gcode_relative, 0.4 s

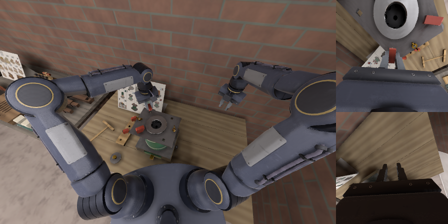R 427 -344 1106, 0 -1 -100, -79 -61 1, 26. L 464 76 1091, 0 0 -100, -39 92 0, 16. Base. Camera 45 -5 1593, 60 -4 -80, -6 -100 0

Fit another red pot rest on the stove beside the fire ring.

T2 G91 G1 X-0.3 Y-0.5 Z-2.2 A0.0 B0.1 C-0.2 S0.4
